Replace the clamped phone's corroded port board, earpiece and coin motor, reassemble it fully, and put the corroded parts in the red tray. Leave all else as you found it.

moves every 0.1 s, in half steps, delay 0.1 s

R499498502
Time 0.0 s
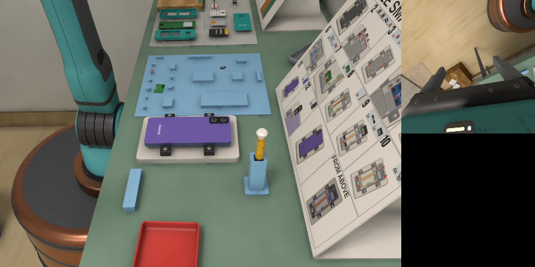C542 R398584318500600500538500593110

R506500509
R519502519500498500500
R538506533500496500500
R555508548500492500500
R574512563500490500500
R591516576498488499500
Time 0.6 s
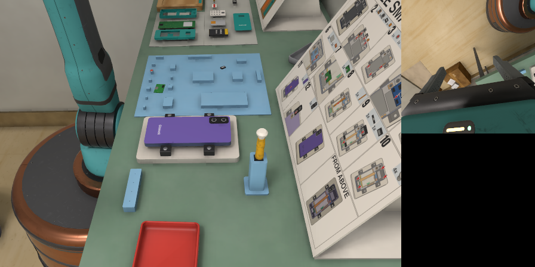C542 R403585322500600500536500593110

R604520586498488499500
R612520592498486499500
R615520596501486498500
R615522596501486498500
R616522597501486498500
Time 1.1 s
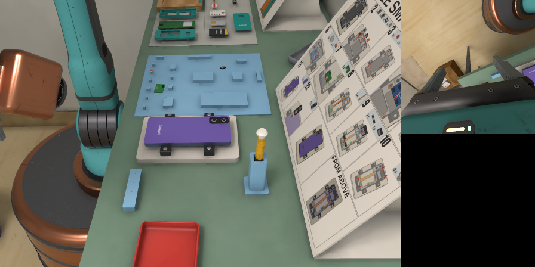C542 R422589337499600500528501596110

R616522597501486498500
R616522597501486498500
R617522595501486498500
R617522595499486497500
R616522597499486497500
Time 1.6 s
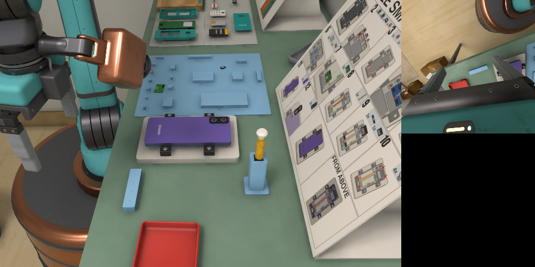C542 R444593355499600500519500598110

R616522597499486497500
R616522597501486498500
R616522594501486498500
R614522593501486498500
R602528583501486498500
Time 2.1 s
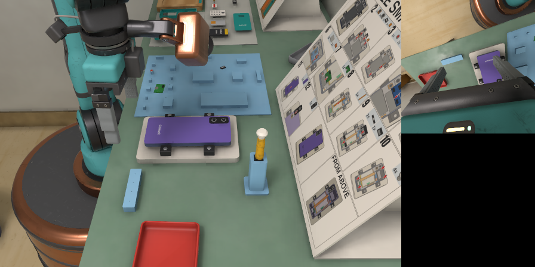C542 R467598373499600500510501600110

R584536569502488497500
R557542548
R532546527502494497500
R514536511
R504524505
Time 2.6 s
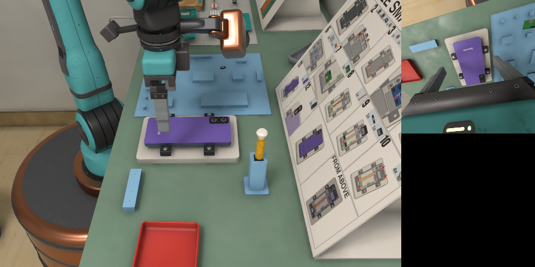C542 R482605385500600500503500600110

hold
hold
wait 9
R497496501
R496496502
hold
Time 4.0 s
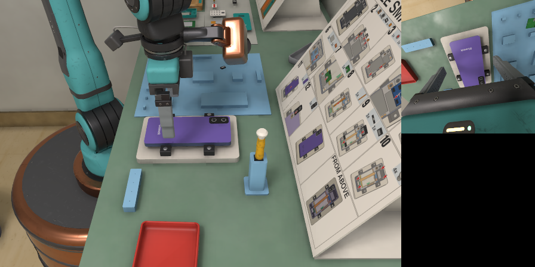C542 R483608386500600500502500600110

hold
R499498502
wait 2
R487504501499500502460
R476512501497500501460
R458524502498500499466
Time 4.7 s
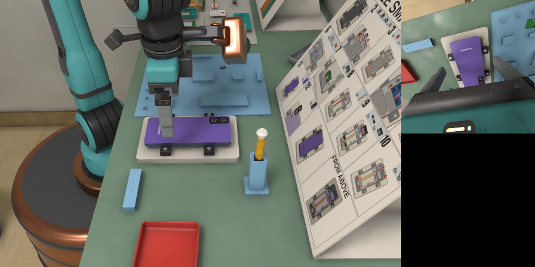C542 R482608386500600500502500600102

R450532504
R458538507500500500500
R472540504
R486536503
R494528501
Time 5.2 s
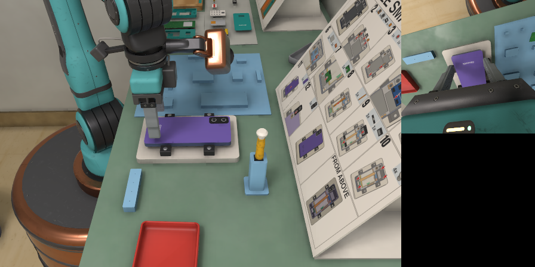C542 R475614386500600500502500600068

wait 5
R497498501
R497496501
hold
R499494502500500500513
R499496502
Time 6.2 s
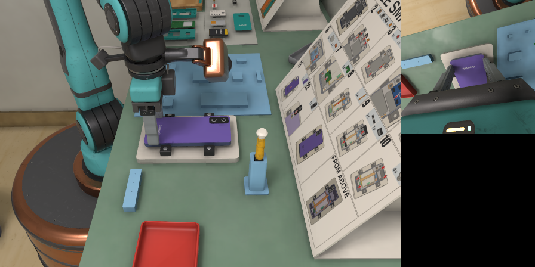C542 R475617386500600500502500600068

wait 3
R497500501
R497502501
hold
R500502500
hold
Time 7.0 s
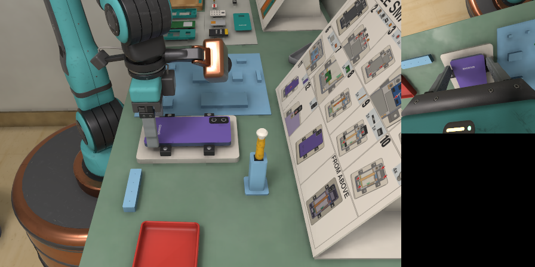C542 R474618386500600500502500600081

hold
R499498502
hold
hold
R497498501500500500491
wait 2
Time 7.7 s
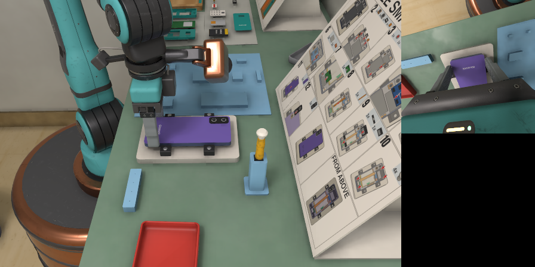C542 R475618386500600500502500600076

R499498502500500500494
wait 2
R499496502
R499492502
R499490502
R497490501500500500490
R497490501
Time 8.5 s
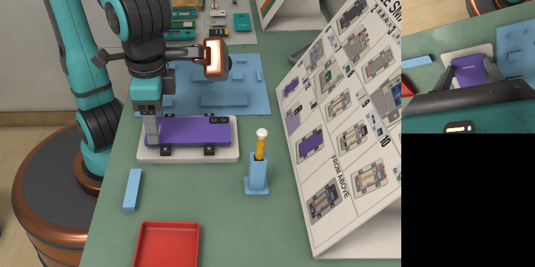C542 R475617386500600500502500600068

R497492501500500500510
R499494502
hold
R499498502500500500512
hold
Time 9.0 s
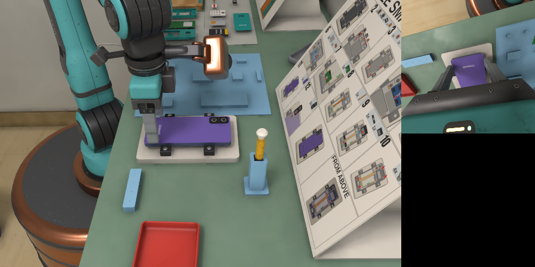C542 R475616386500600500502500600082

hold
R500488500
R504476500
R517462499
R532456501
R542458501
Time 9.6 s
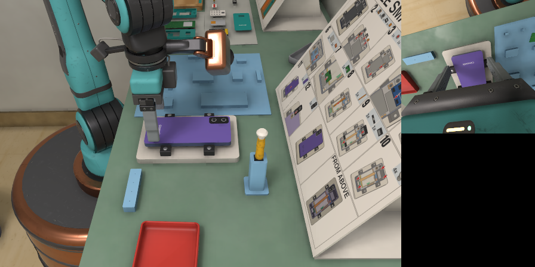C542 R476613386500600500502500600084

R542464501
R531476500
hold
hold
hold
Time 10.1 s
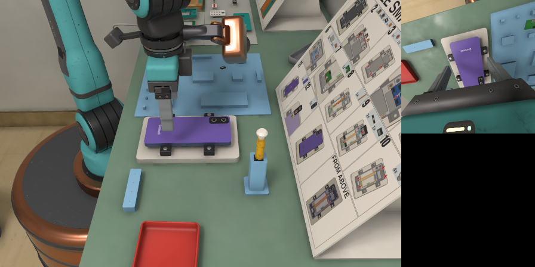C542 R482608386499600500502500600084

hold
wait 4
R487504501500500500484
R475512503
R458526502
R451536502
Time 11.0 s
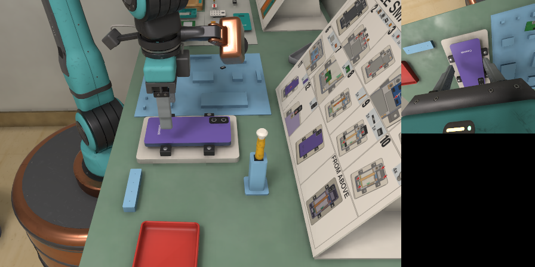C542 R481608386500600500502500600068

R458544502
R473544502
R487538501
R494528501
hold
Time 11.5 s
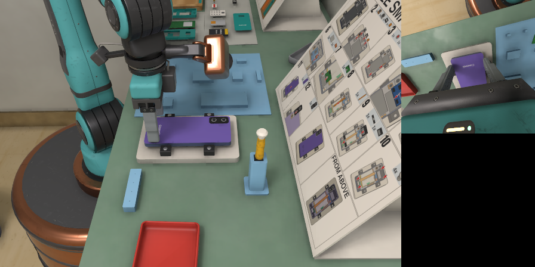C542 R475616386500600500502500600068

R497508501
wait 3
R497498501
R497496501
hold
R497496501500502500513
hold
hold
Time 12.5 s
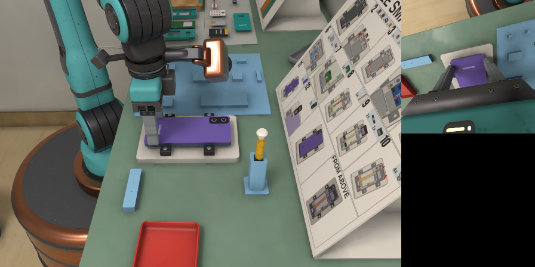C542 R474617386500600500502500600079

hold
hold
R500500500499500497500
R502502501499500494500
hold
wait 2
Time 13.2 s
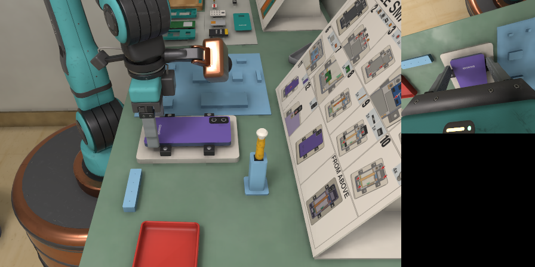C542 R475618386501600500503500600081

hold
hold
R499498502501500503500
R500498500
hold
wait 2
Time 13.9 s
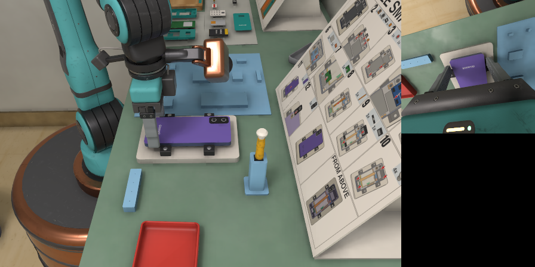C542 R475618386501600500503500600081

hold
hold
R499498502500500504500
R496498502500500507500
hold
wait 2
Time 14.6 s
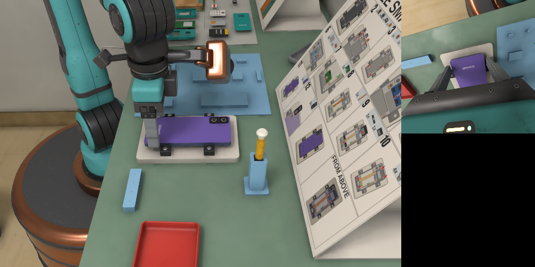C542 R475618386498600500503500600081

hold
hold
R500498500499500494500
R500498500499500487500
hold
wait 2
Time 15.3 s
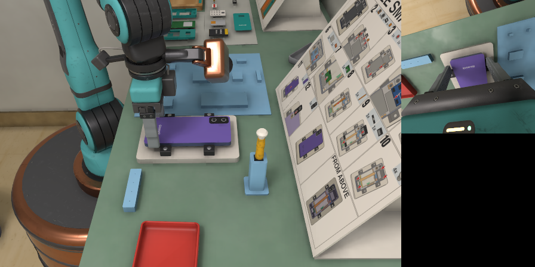C542 R475618386502600500503500600081

hold
hold
R497498501500500504500
R496498502501500510500
hold
hold
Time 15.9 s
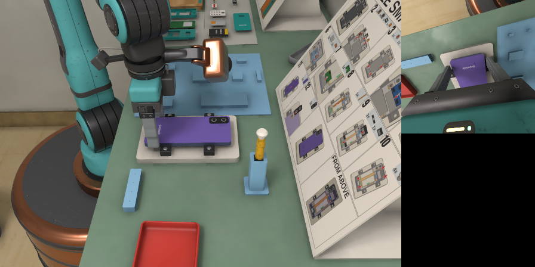C542 R475618386500600500503500600081

hold
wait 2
R497498501501500503500
R497498501500500504500
hold
R499498502500500504500
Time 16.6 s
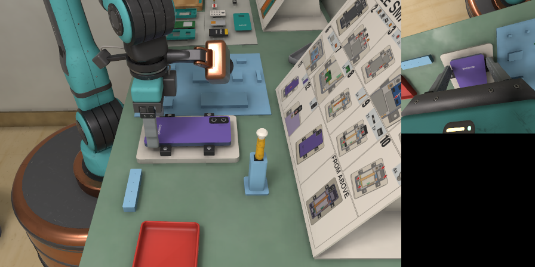C542 R475618386498600500503500600081

R499498502
hold
hold
R504500500500500496500
R509500501499500490500
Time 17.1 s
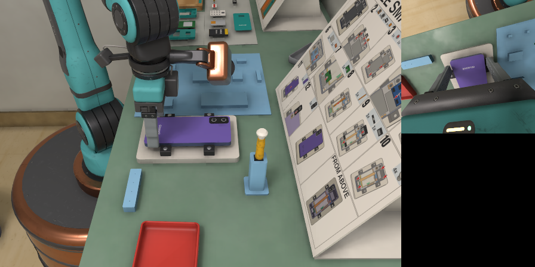C542 R475618386496600500503500600081

R509500501
hold
hold
R500498500
hold
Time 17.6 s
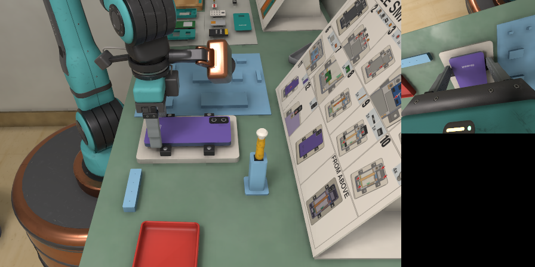C542 R476618386500600500503500600081

hold
R502498501
R506498501501500503500
hold
hold
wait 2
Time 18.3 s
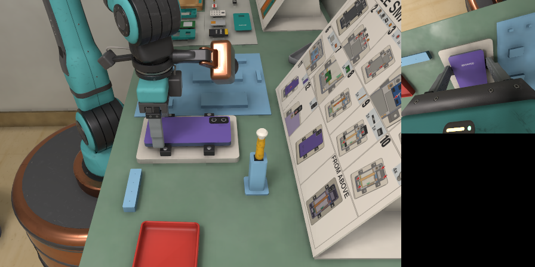C542 R477618386498600500503500600081

hold
R502498501499500497500
R506498501
hold
hold
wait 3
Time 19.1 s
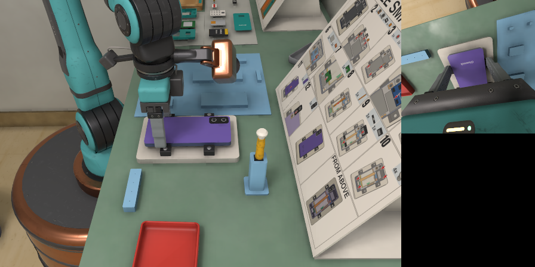C542 R478618386500600500503500600081

R500498500501498498492
hold
hold
R499498502500500500495
hold
hold
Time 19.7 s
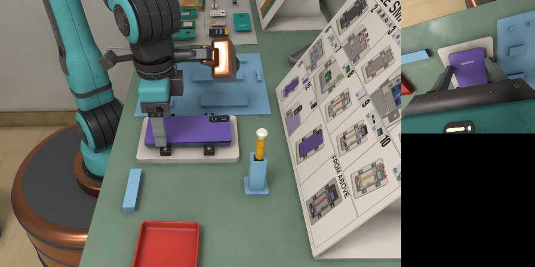C542 R478618386500600500502500600075

hold
R499496502
R499494502
R499490502
R499488502
R499488502
R497488501
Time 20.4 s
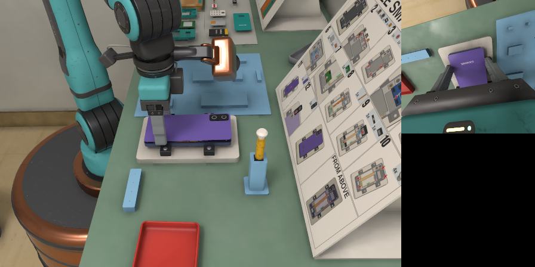C542 R478617386500600500502500600075

R497484501
R497480501
R499482502
hold
hold
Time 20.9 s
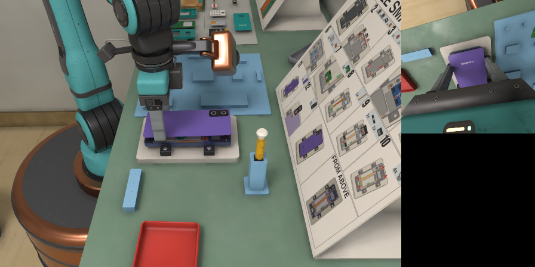C542 R478614386500600500502500600075

hold
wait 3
R507498511
R517498525
R533500545
R547500560
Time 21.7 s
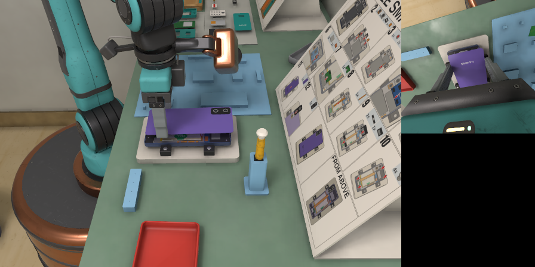C542 R479614388500600500502500600075

R562500579
R574500593
R582502603503500499500
R583504604
R575512594503500499500
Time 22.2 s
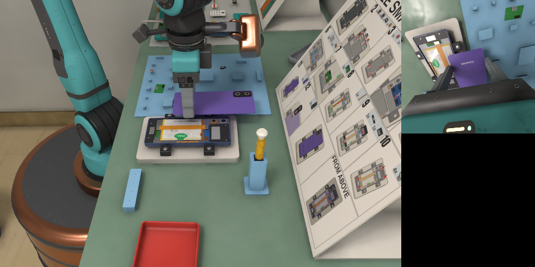C542 R492614404499600499502501600075

R562522579
R540532553
R521536530
R509530513
R501522506
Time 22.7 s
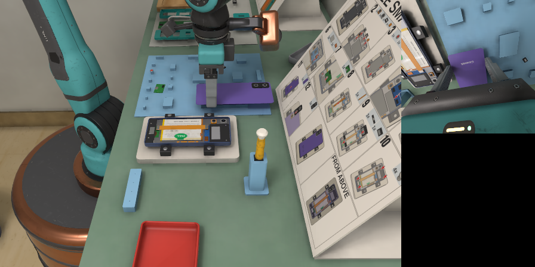C542 R502619416499600500502500600075

R499514502
R497508501
hold
hold
hold
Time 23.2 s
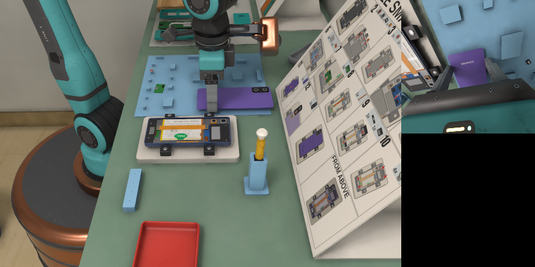C542 R502622416499600501502499600075

R499498502500500500511
hold
hold
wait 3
R498484499500498500500
R499468497500494500500
